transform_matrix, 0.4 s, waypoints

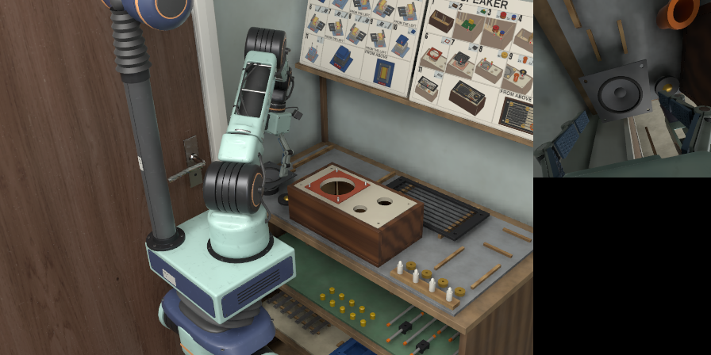R 419 373 90, -26 0 -97, 1 -100 0, 138. Base. Camera -675 -999 1090, 54 67 -51, 75 -65 -7
matrix: 0.965 0.008 -0.262 0.419 0.009 -1.000 0.003 0.373 -0.261 -0.005 -0.965 0.090; gripper: 0.138
base: 0.000 0.000 0.000

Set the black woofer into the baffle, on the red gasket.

matrix: 0.966 0.008 -0.260 0.419 0.009 -1.000 0.004 0.373 -0.260 -0.006 -0.966 0.065
